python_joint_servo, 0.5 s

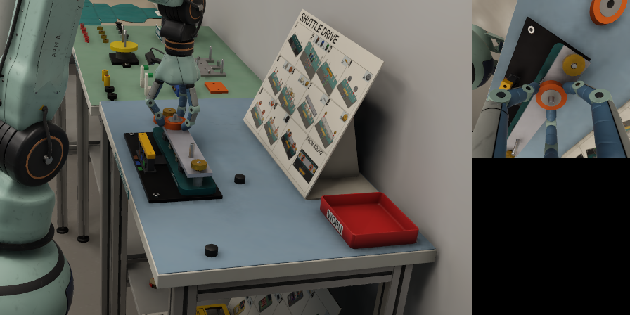R joints -36 -4 119 -8 57 40, 281 202 69, -1 0 -100, 100 0 -1, 43, tips 0 -29 146, 25 15 146, -25 15 146. Torso joints 147. Base. Camera -57 -1230 639, 29 87 -40, 96 -29 8
arm.servo_j([-0.636, -0.074, 2.075, -0.136, 0.992, 0.706])
arm.gripper.move(0.043)
arm.move_thumb(0.000, -0.029, 0.146)
arm.move_index(0.025, 0.015, 0.146)
arm.move_middle(-0.025, 0.015, 0.146)
torso.move(0.147)
base.move(0.000, 0.000, 0.000)

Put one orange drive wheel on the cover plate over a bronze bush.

arm.servo_j([-0.637, -0.075, 2.075, -0.137, 0.992, 0.707])
arm.gripper.move(0.056)
arm.move_thumb(0.000, -0.037, 0.147)
arm.move_index(0.032, 0.019, 0.147)
arm.move_middle(-0.032, 0.019, 0.146)
